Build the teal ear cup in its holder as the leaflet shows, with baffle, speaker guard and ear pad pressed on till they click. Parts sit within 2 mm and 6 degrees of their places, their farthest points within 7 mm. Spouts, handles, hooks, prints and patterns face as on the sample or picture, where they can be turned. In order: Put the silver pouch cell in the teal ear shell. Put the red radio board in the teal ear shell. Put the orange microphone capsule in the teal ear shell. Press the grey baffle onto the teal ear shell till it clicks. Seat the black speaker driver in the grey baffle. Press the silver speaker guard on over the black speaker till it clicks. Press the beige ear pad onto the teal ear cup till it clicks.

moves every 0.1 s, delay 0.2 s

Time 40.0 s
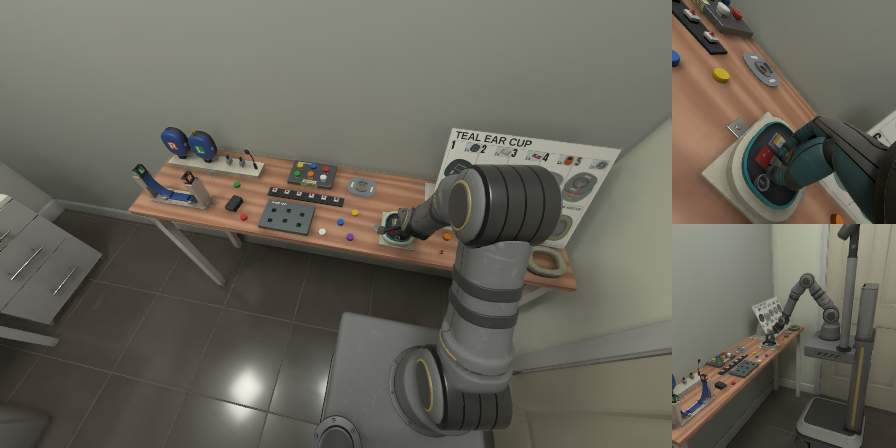C556 R547668359500600500519500598009t513525604i513556606m505537559e543553293

Ri500499500m500500502
R500499499t499494501
R500494499
R501488499500501500500
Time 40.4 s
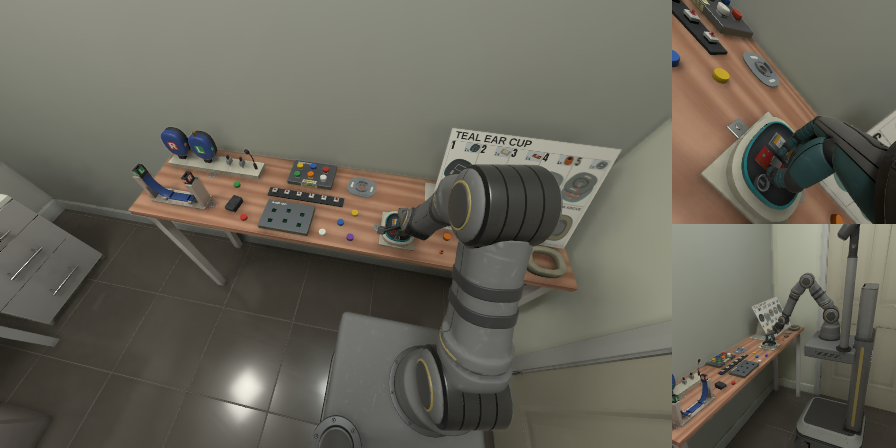C556 R547668359500600500519500598010t513524603i513556606m505537561e543553293

R504481498500505500500
R507477497500509500500t500502500
R510477494500515500500t500504500
R513480492500519500500
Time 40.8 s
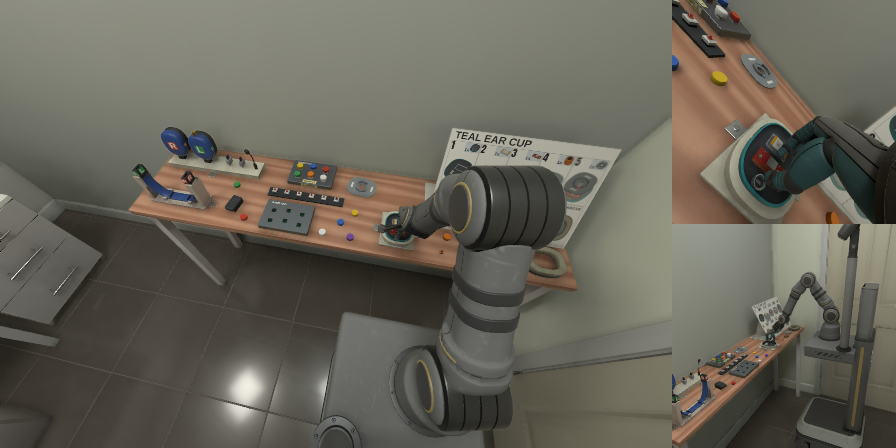C556 R548665359500600500520500598014t512519604i513555606m505537563e542552291

R515484491500522500500
R517487491500524500500
R518490491500524500500
R519491491501524500500
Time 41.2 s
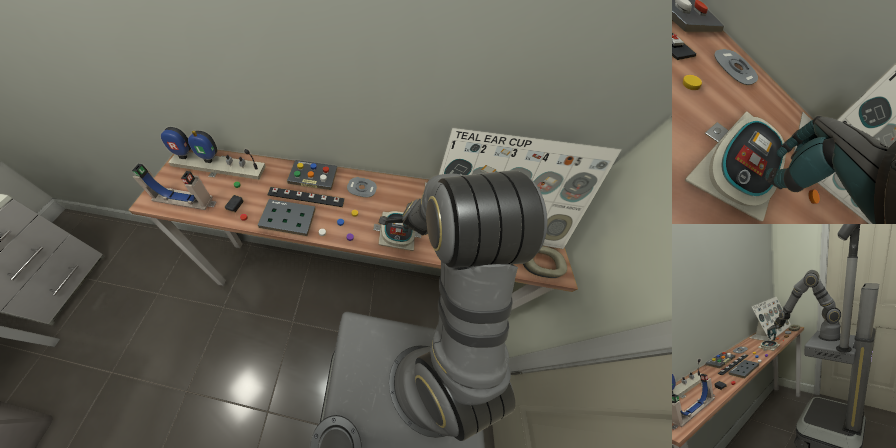C556 R551658356500600499538501592011t512523604i513555606m505537563e532549286

R520493491501524499500e438531495
R521495490501524499500e442537498
R522497490501523499500e448541500
R522498489500523499500e458541502
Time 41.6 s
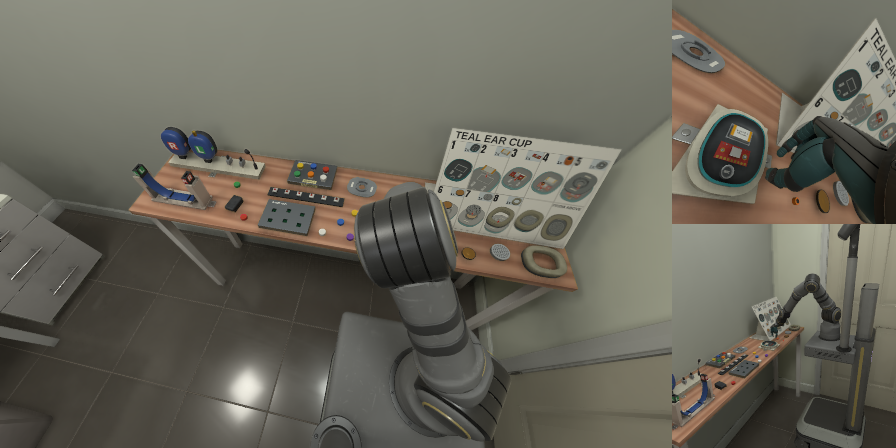C556 R557656353499600499562501579010t512523604i513555606m505537563e513555283

R522499489500523499500e466540504
R522499488500524499500e473538506
R522501488500524500500e479537508
R522502488500524500500e484535510
